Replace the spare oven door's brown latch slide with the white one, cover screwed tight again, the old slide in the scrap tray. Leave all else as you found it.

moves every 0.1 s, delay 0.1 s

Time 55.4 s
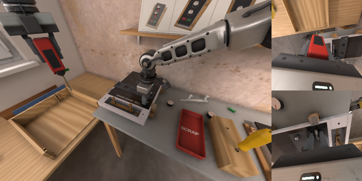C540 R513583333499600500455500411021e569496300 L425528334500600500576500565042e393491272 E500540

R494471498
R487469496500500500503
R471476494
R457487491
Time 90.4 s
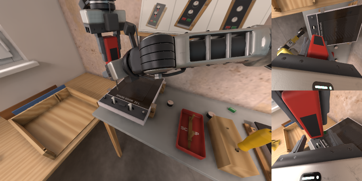C540 R479540334444550566576499565074e582509301 L479527333500600500576500565042e424480287 E500540

R494505507
hold
hold
hold
hold
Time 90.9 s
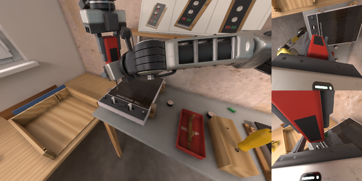C540 R477542336444550566576499565074e580511303 L479527333500600500576500565042e424480287 E500540

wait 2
R498500498
R496500497
R495499496
R495499495
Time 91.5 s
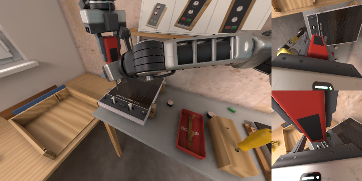C540 R476542335444550566576499565074e579511303 L479527333500600500576500565042e424480287 E500540

R494499495
R494500495
hold
R499500499
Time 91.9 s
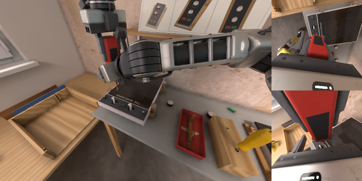C540 R474542334444550566576499565074e576510304 L479527333500600500576500565042e424480287 E500540

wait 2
R507497498
R515493496
R522486488
R526482480499500500500
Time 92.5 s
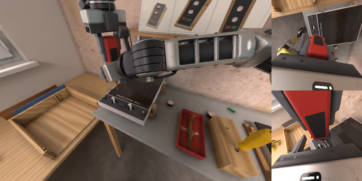C540 R477540333444550566576500565074e579510303 L479527333501600500576500565042e425480287 E500540

R534485477493502499500
R542491479487506498495 L499499500
R549502485479509498500 L492500502
R553511490472512497496 L482501505
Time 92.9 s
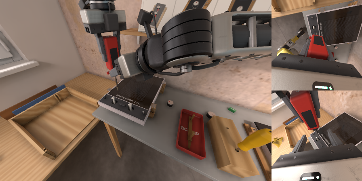C540 R489534325446555564578503563072e592505296 L479527333501600500576500565042e424480287 E500540

R554514493468513497500 L470503509501500500500
R554514492468513496495e528506478 L462506511501500501500
R554514490468513496500e525508479 L463513511
R554513490467513497496e521509481 L470520509
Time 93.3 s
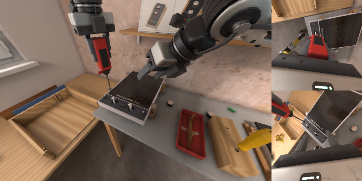C540 R514539320460582542589523540060e606507286 L468529337500600501576499565042e417483285 E500540

R554513490467513497500 L483521506
R554512489468513496496 L493518502
R553511489468513496500 L499510500
R550509490470512497500 L500502500
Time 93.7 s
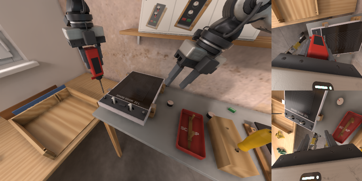C540 R537545316468595506595531509052e615512278 L459538339500600501576500565042e411487286 E500540

R540507492476510497500
R528505494482507497500
R514503497490504498500
R505501499497501499497
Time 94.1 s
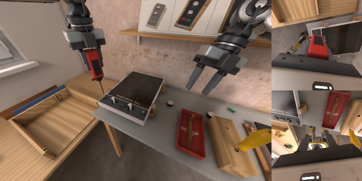C540 R554547312471593477595526485052e618516275 L459539339500600501576500565042e410488286 E500540

R501501500499500500497
R500500500500500500500
hold
hold
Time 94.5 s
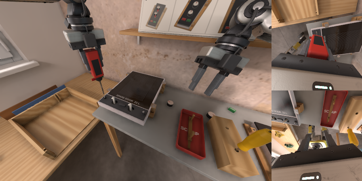C540 R555548312471592474595525483049e618516275 L459539339500600501576500565042e411488286 E500540

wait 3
L500500499
L500503499
L499505499
L499506499
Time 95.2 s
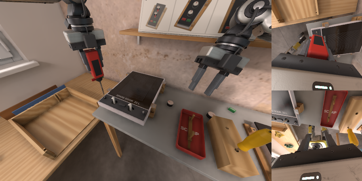C540 R555548312471592474595525483049e618516275 L459540339500600501576500565042e410488286 E500540

L500506499
L500506500
L500505500
hold
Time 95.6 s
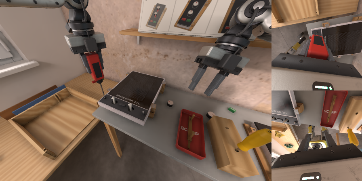C540 R555548312471592474595525483049e618516275 L459542339500600501576500565042e410489286 E500540

hold
L500506500
L500507500
L500508500
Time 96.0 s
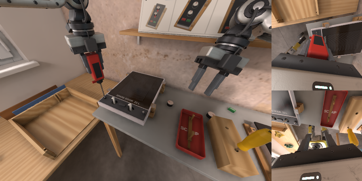C540 R555548312471592475595525483049e618516275 L459542339500600501576500565042e410489286 E500540

L500509501
hold
L499509501
hold
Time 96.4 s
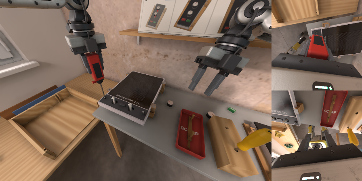C540 R555548312471592475595525483049e618516275 L459542339499600501576500565042e410489286 E500540

hold
L500510500
hold
hold
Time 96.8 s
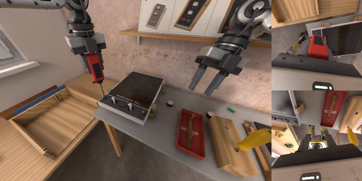C540 R555548312471592475595525483049e618516275 L459542339500600501576500565042e409489286 E500540

hold
hold
hold
hold
